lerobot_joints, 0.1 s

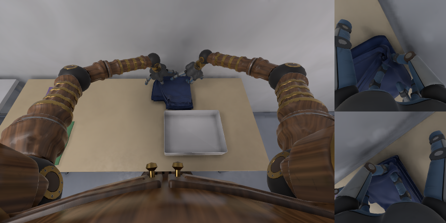R joints 38 72 -108 73 80 -48 -150, 825 -184 878, 24 25 -94, -95 -12 -27, 6, tips 0 -15 178, 129 0 170, -1 10 174, -128 0 171. L joints 22 68 -102 73 59 -56 -106, 827 19 880, 32 -14 -94, 93 23 28, 5, tips 0 13 177, 128 0 171, 0 -12 176, -128 0 171. Torso joints 478. Base. Camera 103 -3 1703, 46 -1 -89, -3 -100 0
{"right_j1.pos": 38.1, "right_j2.pos": 72.3, "right_j3.pos": -107.9, "right_j4.pos": 73.3, "right_j5.pos": 79.7, "right_j6.pos": -48.1, "right_j7.pos": -150.1, "right_grip.pos": 3, "right_thumb_x.pos": 0.0, "right_thumb_y.pos": -15.3, "right_thumb_z.pos": 178.4, "right_index_x.pos": 128.6, "right_index_y.pos": 0.0, "right_index_z.pos": 170.3, "right_middle_x.pos": -1.1, "right_middle_y.pos": 10.0, "right_middle_z.pos": 174.1, "right_ring_x.pos": -128.3, "right_ring_y.pos": 0.0, "right_ring_z.pos": 170.6, "left_j1.pos": 22.1, "left_j2.pos": 68.5, "left_j3.pos": -102.3, "left_j4.pos": 72.6, "left_j5.pos": 59.0, "left_j6.pos": -55.5, "left_j7.pos": -106.2, "left_grip.pos": 3, "left_thumb_x.pos": 0.0, "left_thumb_y.pos": 12.9, "left_thumb_z.pos": 177.1, "left_index_x.pos": 128.2, "left_index_y.pos": 0.2, "left_index_z.pos": 170.7, "left_middle_x.pos": 0.0, "left_middle_y.pos": -11.6, "left_middle_z.pos": 175.6, "left_ring_x.pos": -128.0, "left_ring_y.pos": -0.2, "left_ring_z.pos": 170.9, "t1.pos": 478.5, "forward.pos": 0.0, "left.pos": 0.0, "turn_left.pos": 0.0}

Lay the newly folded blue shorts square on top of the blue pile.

{"right_j1.pos": 38.1, "right_j2.pos": 72.3, "right_j3.pos": -107.8, "right_j4.pos": 73.2, "right_j5.pos": 79.7, "right_j6.pos": -48.2, "right_j7.pos": -150.1, "right_grip.pos": 12, "right_thumb_x.pos": 0.0, "right_thumb_y.pos": -22.3, "right_thumb_z.pos": 178.4, "right_index_x.pos": 145.6, "right_index_y.pos": 0.0, "right_index_z.pos": 157.3, "right_middle_x.pos": -0.1, "right_middle_y.pos": 24.0, "right_middle_z.pos": 179.1, "right_ring_x.pos": -144.3, "right_ring_y.pos": 0.0, "right_ring_z.pos": 159.6, "left_j1.pos": 22.0, "left_j2.pos": 68.5, "left_j3.pos": -102.2, "left_j4.pos": 72.5, "left_j5.pos": 59.1, "left_j6.pos": -55.6, "left_j7.pos": -106.3, "left_grip.pos": 13, "left_thumb_x.pos": 0.0, "left_thumb_y.pos": 22.9, "left_thumb_z.pos": 179.1, "left_index_x.pos": 144.2, "left_index_y.pos": 0.2, "left_index_z.pos": 159.7, "left_middle_x.pos": 0.0, "left_middle_y.pos": -23.6, "left_middle_z.pos": 179.6, "left_ring_x.pos": -144.0, "left_ring_y.pos": -0.2, "left_ring_z.pos": 159.9, "t1.pos": 478.4, "forward.pos": 0.0, "left.pos": -0.1, "turn_left.pos": 0.0}
